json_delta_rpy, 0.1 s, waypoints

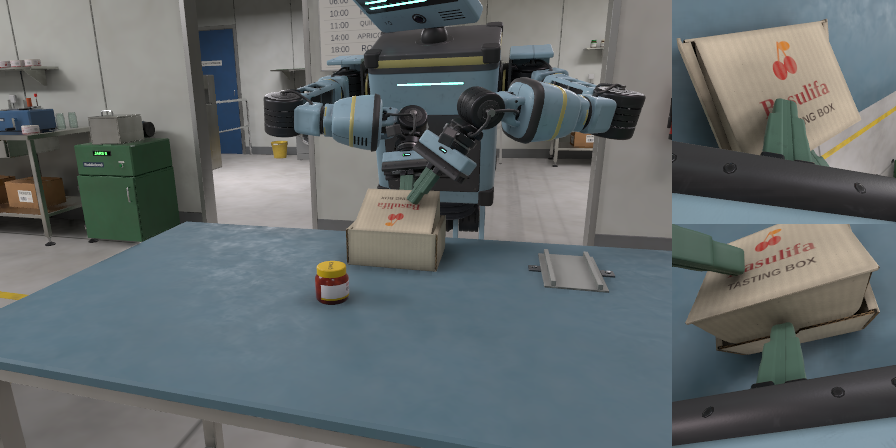R 467 1 96, 69 7 -72, 0 -99 -10, 0. L 540 32 124, 15 -56 -82, -40 -79 47, 0. Base. Camera 1516 198 355, -91 -31 -28, -31 95 -3

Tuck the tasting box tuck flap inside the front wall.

{"right": {"position": {"x": -6.0, "y": -0.5, "z": -2.6}, "rotation": {"roll": 0.0, "pitch": 0.1, "yaw": 0.0}}, "left": {"position": {"x": -1.3, "y": -0.5, "z": -3.8}, "rotation": {"roll": 0.0, "pitch": 0.2, "yaw": 0.0}}, "base": {"forward": 0.4, "left": -0.4, "turn_left": 0.0}}
